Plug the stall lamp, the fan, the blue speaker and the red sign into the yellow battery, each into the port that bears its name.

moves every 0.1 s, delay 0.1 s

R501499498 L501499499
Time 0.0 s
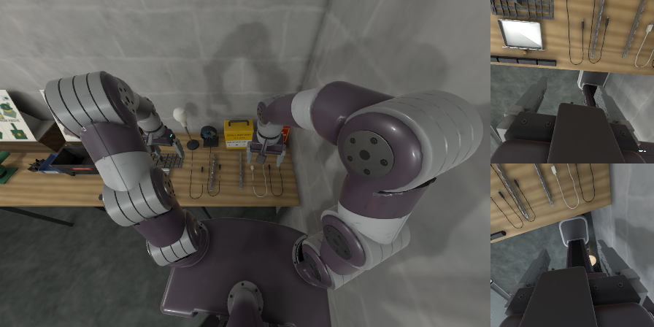C557 R516626336500600499599500488094e540533281 L418642359500600501599500488094e440542308

B500501504
B501505515
B502510529
B503514543
B504518554
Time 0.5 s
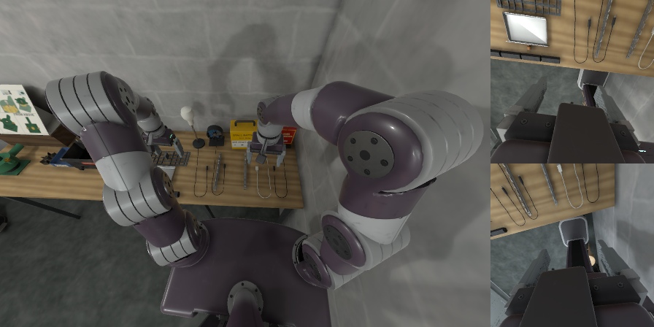C557 R516626336500600499599500488094e539533282 L418642359500600501599501488094e439542309

B504521564
B504523570
B504524573
B504525573
B504524571
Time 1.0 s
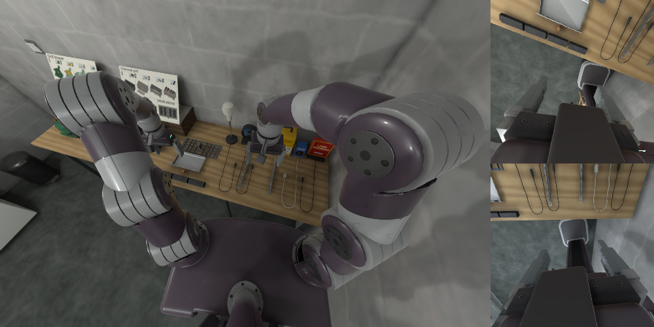C557 R516626335500600499599500488094e540533281 L418642359500600501599500488094e440542308

B504521564
B503518555
L503498498 B502515544
B502510531
B501505516
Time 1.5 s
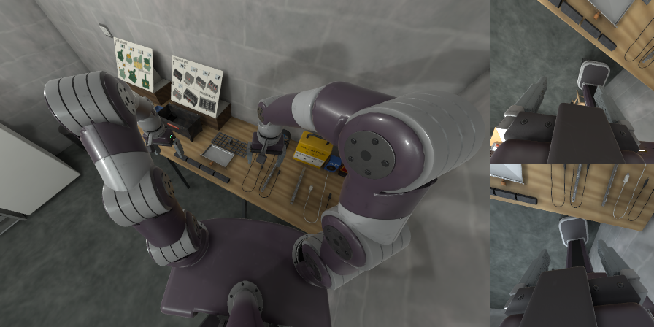C557 R516626335500600499599500488094e541533281 L419642359500600501599500488094e441542308

hold
hold
hold
hold
hold
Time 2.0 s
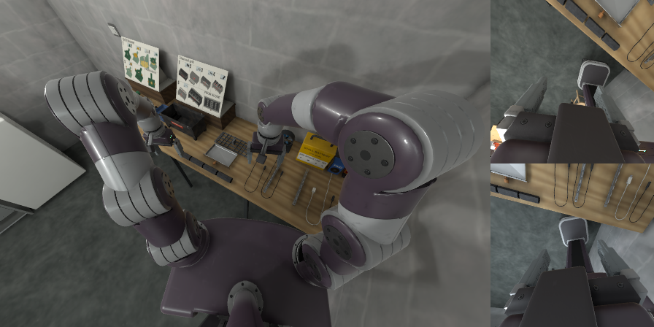C557 R516626336500600499599500488094e540533281 L418642359500600501599500488094e439542308

hold
hold
hold
R503507503501501500500
R504516508502501500492
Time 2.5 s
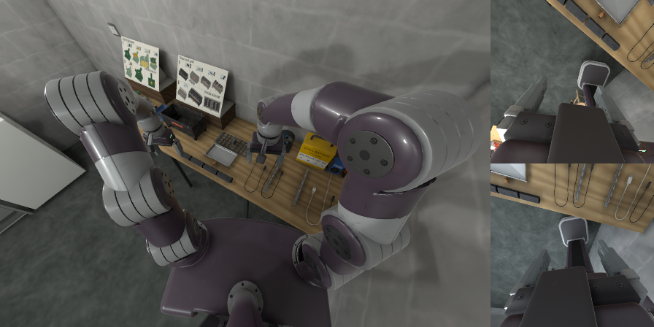C557 R516626336500600500599500488094e540533281 L418642359500600501599500488094e440542309

R505528515503502499500
R506537521505503499493
R507542524506504499500
R507544525506504499493
R508545526506504499500
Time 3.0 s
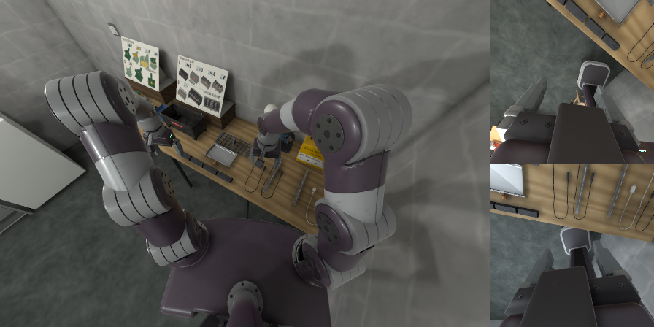C557 R519647348502600507598499482073e536541297 L418642359500600501599500488094e440542308

R508546526506504498494
R508546526507504498500
R508545526507504499494
R508545526507504499500
R508545526507504499494
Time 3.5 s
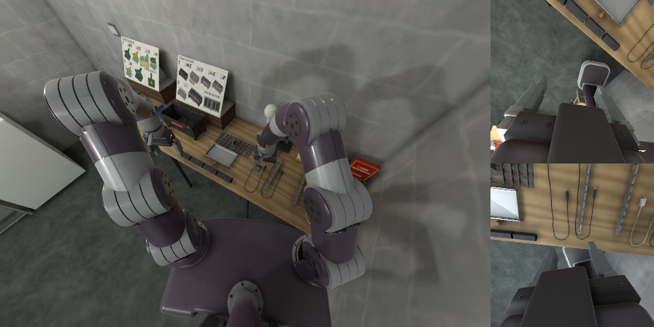C557 R523672362506599516597498474061e532558316 L418642359500600501599500488094e440542308

R508545526507504499500
R508545526507504499493
R507545526507504499500
R507545526507504498494
R508544527506504498500
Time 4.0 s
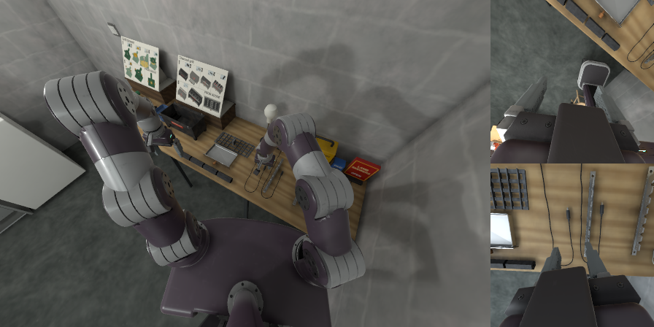C557 R526695375510597524594499467042e531576326 L418642359500600501599500488094e440542308

R508544527506504499494
R508542526507503499500
R507539524507503499500
R505530519506503499500
R504520513504502499500
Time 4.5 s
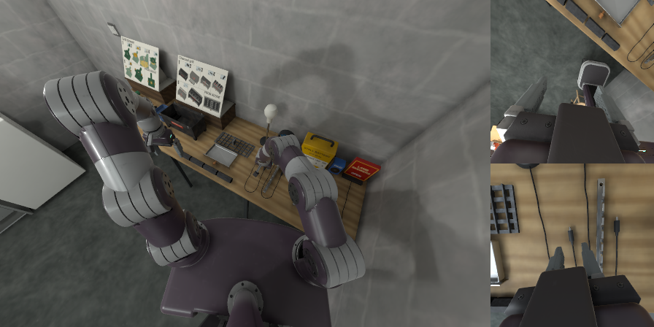C557 R530720389514593532592500460036e531607333 L418642359500600501599500488094e440542308

R503509507
R501502502502500500497
R501499500501500500497
hold
R501499499
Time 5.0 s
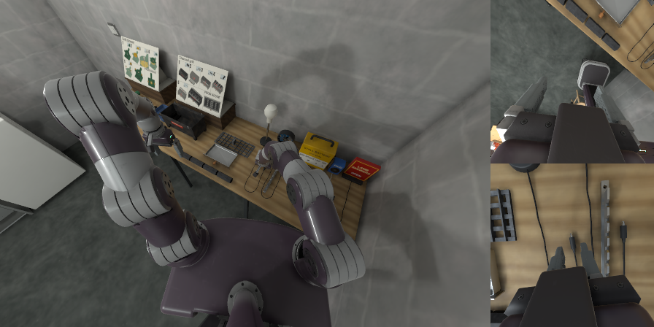C557 R530722391515593534591500460033e531611333 L418642359500600501599500488094e440542308

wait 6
R501498498
hold
R501499498
hold
hold
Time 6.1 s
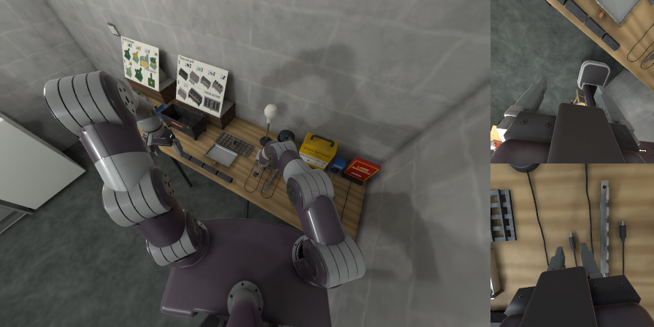C557 R530722391515593534591500460033e531611333 L418642359500600501599500488094e440542308

R502504501500500500497
R503509502500500500493
R503514503
R503516503
R502515502
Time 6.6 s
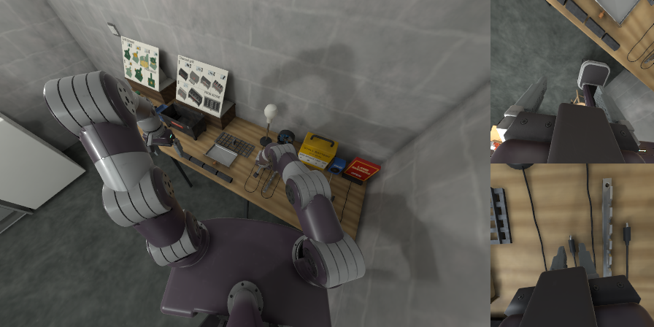C557 R531728392516593534591499459026e532617333 L418642359500600501599500488094e440542308

R502511501501500501492
R501507500
R501504499
R500501499
hold
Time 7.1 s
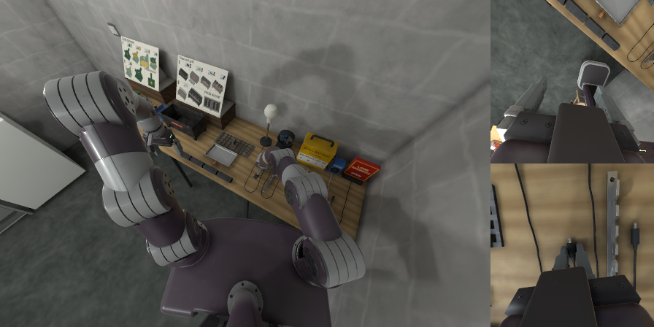C557 R531732393515593534591500459018e533622333 L418642359500600501599500488094e440542308

hold
R500501499500500500482
hold
R501501499
hold
hold
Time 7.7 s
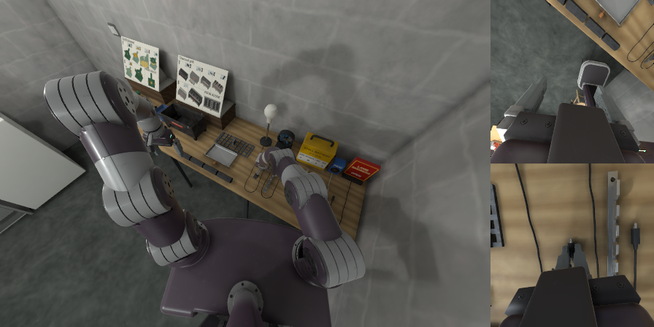C557 R531732393515593534591500459012e533622334 L418642359500600501599500488094e440542308

hold
R504492500
R507481501
R510466503
R513456503
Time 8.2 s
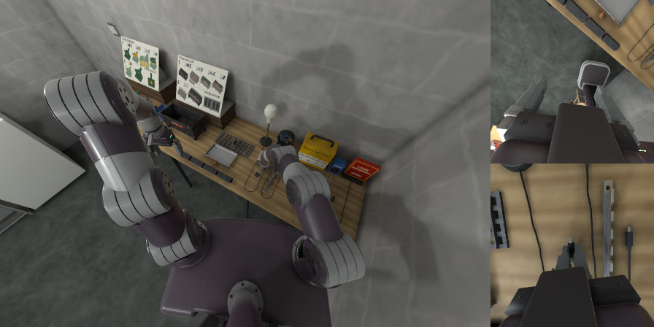C557 R534724394515593535592501460012e534614334 L418642359500600500599500488094e440542308

R515449503
R516447504499501499500
R517446504
R517447504499501500500
R519447504
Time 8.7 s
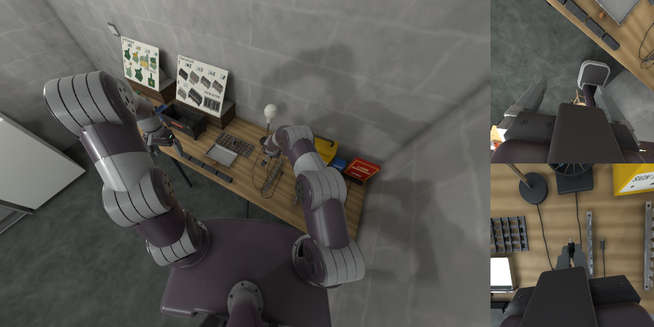C557 R541697397515593535591500459012e539589333 L418642359500600500599500488094e440542308

R521447503500501500500
R524448502
R527450501499501500500
R530452499
R532453498499501499500
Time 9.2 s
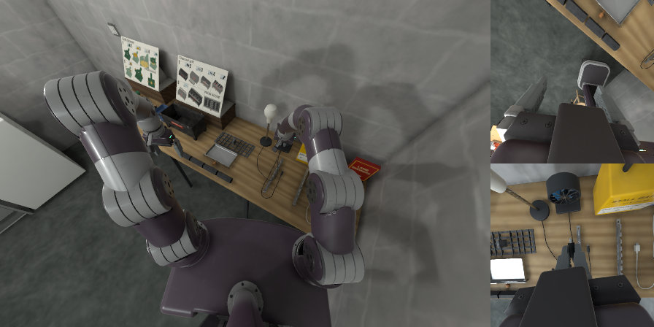C557 R554670399515593534591501458012e548570327 L418642359500600501599500488094e440542308

R535456497
R539459496500501500500
R542461495500501500500
R544464493
R546471491499501500500
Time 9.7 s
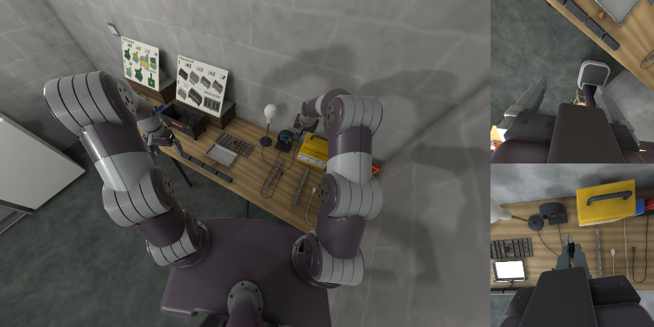C557 R575649397516593534590500457012e558558319 L418642359500600501599500488094e440542308

R548481490
R543503489500501499500
R535527487500502499500
R524544488
R515550489
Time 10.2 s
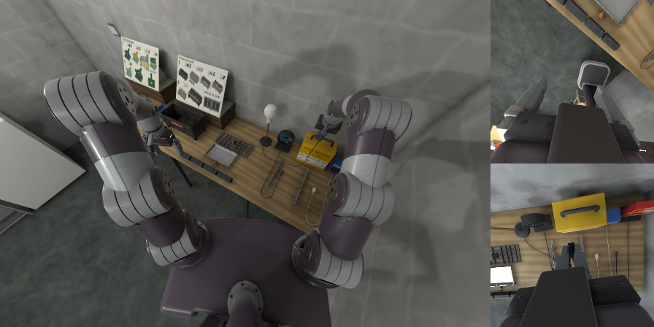C557 R595655392517593533589500455012e568561319 L418642359500600501599500488094e439542308

R510553489
R509553489
R509553490501501500500e513530516 Le500501501
R509553490
R510554489
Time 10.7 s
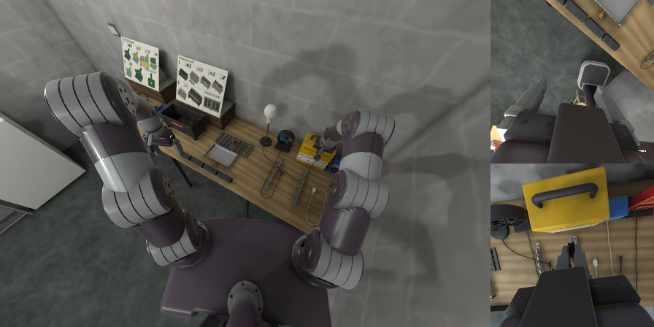C557 R601684387517593533589500454012e575577326 L418643359500600501599500488094e440542308

R509553490
R509552491501501500500
R509551492
R509546497
R509538503
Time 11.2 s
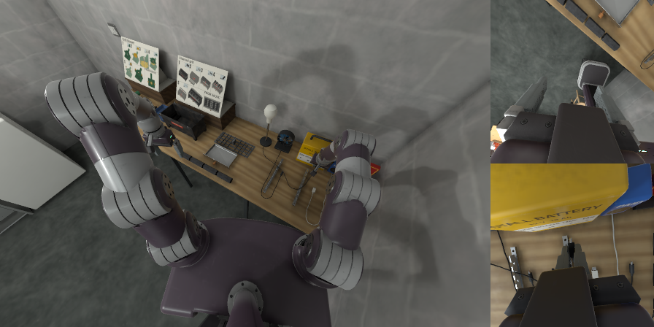C557 R606712383517593533588500453012e581599330 L418642359500600501599500488094e439542308

R507528507
R505520507
R503510505
hold
hold
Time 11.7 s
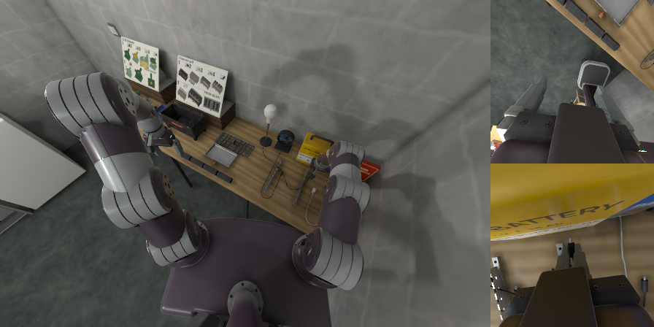C557 R608721386517593533588500453012e582610331 L418642359500600501599500488094e439542308

hold
hold
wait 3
R499499499
R499499500
hold
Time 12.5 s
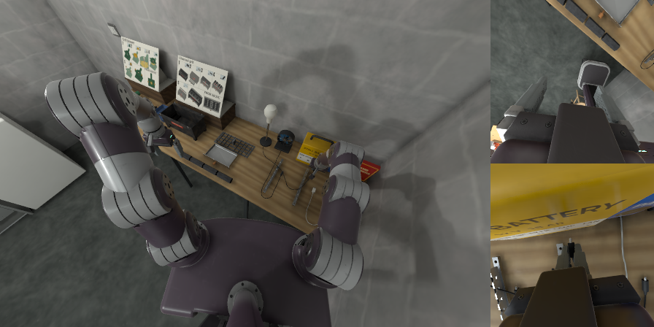C557 R608721386517593533588500453012e582610331 L418642359500600501599500488094e439542308

hold
hold
R502499505499501501500
R504498511498501501500
R504498511498500501500
R504499509
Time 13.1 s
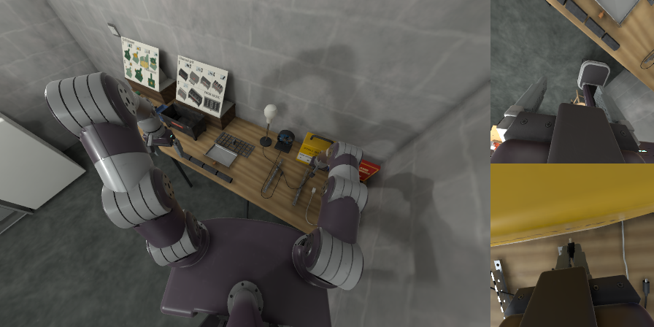C557 R609721389517593532588500452012e582612331 L418642359500600501599500488094e439542308

R504499507
R504499508
R505499510
R506499510
R506499510
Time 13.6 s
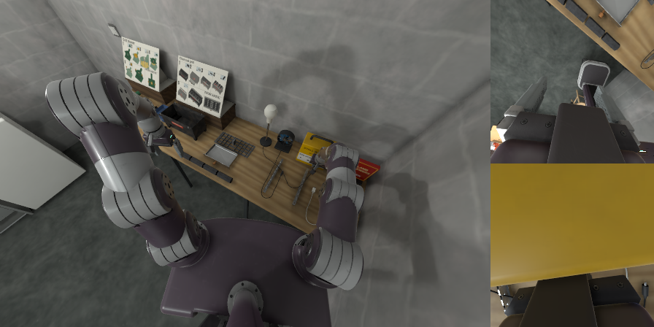C556 R611721393516594529588500452012e583617332 L418642359500600501599500488094e440542309

R503499506
R501499502
R499499498
hold
hold
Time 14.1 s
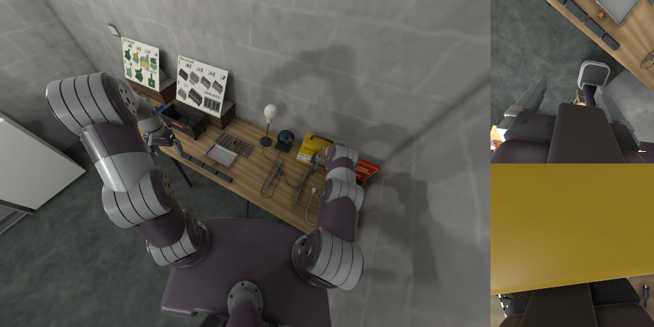C557 R610721392516594531588500452012e582615331 L418642359500600500599500488094e439542308

R499499498
hold
R499499498500500500511
hold
hold
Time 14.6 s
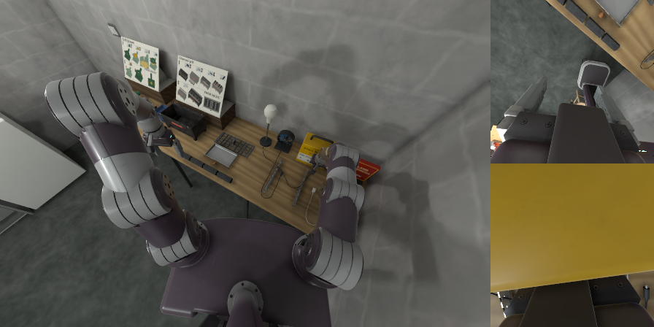C557 R610721392516594531588500452023e582615331 L418642359500600501599500488094e439542308

hold
hold
hold
R497491496
R492483493500500500503
R480480489
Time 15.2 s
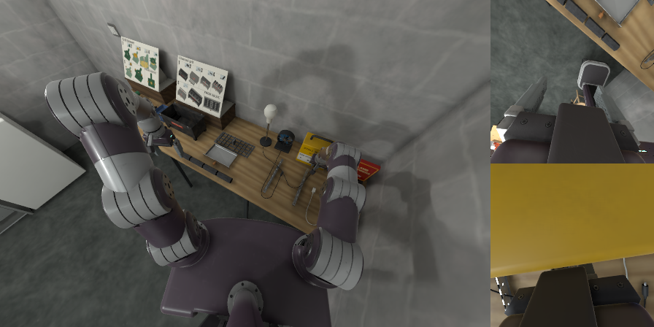C557 R609719391516594531588500452023e582613331 L418642359500600501599500488094e439542308

R466482485498500501503
R455488485497499502500
R449496486496499502503
R447502486496500502500e469491506 Le500502501
R446505486497500502500
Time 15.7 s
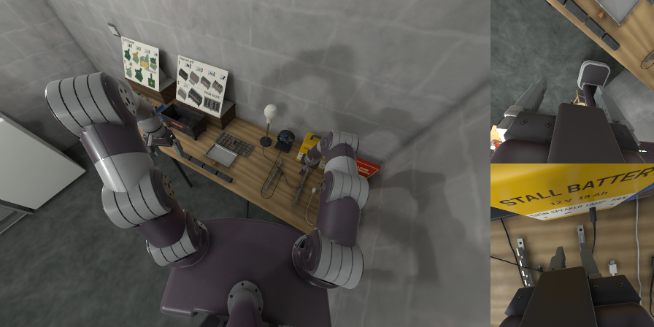C557 R586713384514595527588500453032e569598334 L418642359500600500599500488094e440542308

R447508485497500502500
R448511485497500502500
R451516486497499502500
R456518487497499502503
R466515490497500502500
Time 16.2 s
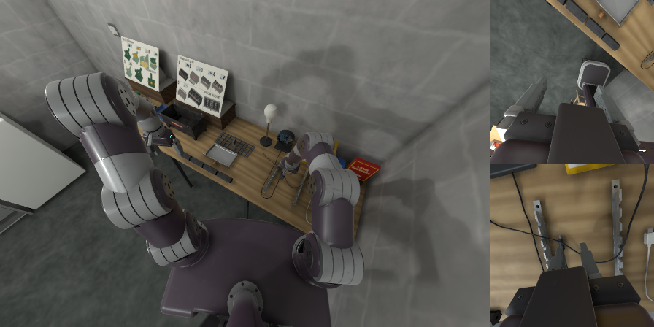C557 R562719378512597522588500453032e556601334 L418642359500600501599500488094e440542308

R477511493
R489506496
hold
hold
R501499498
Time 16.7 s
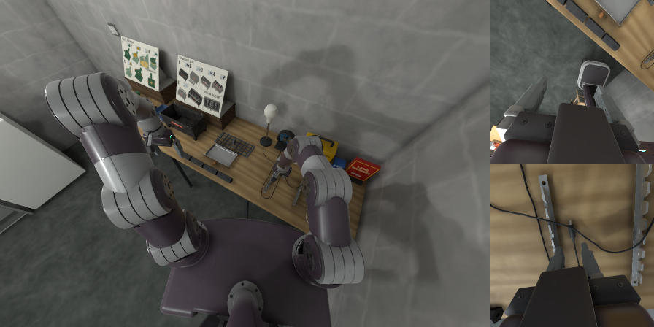C557 R554723376511597520588500453035e549605334 L418642359500600501599500488094e440542308

hold
hold
R501507498500499500489
R502515496500499500484
R502518496
R502515498
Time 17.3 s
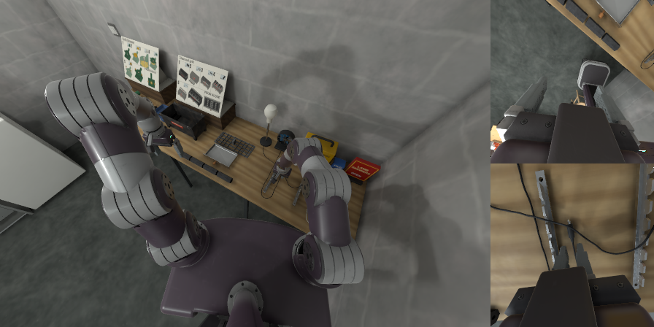C557 R554728375511597520589500454019e549610334 L418642359500600501599500488094e440542308

R502511500
R503505503
R505501507502500499500
R506499511504500498500
R507499513507500497500
